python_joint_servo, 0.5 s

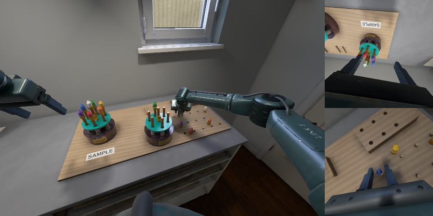R joints 84 28 -99 70 59 -62 -114, 665 -198 50, 51 -12 -85, -22 -98 1, 31. L joints 82 69 -50 123 -97 103 50, 428 306 285, 45 2 -89, -3 100 0, 90. Torso joints 403. Base. Head -8 36. Camera 116 -12 496, 80 -11 -59, -14 -99 0
right.servo_j([1.461, 0.491, -1.721, 1.228, 1.031, -1.078, -1.988])
right.gripper.move(0.031)
left.servo_j([1.437, 1.198, -0.880, 2.142, -1.690, 1.800, 0.881])
left.gripper.move(0.090)
torso.move(0.403)
base.move(0.000, 0.000, 0.000)
head.move(-0.138, 0.634)

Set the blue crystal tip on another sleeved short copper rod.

right.servo_j([1.456, 0.490, -1.722, 1.224, 1.028, -1.070, -1.992])
right.gripper.move(0.010)
head.move(-0.140, 0.634)
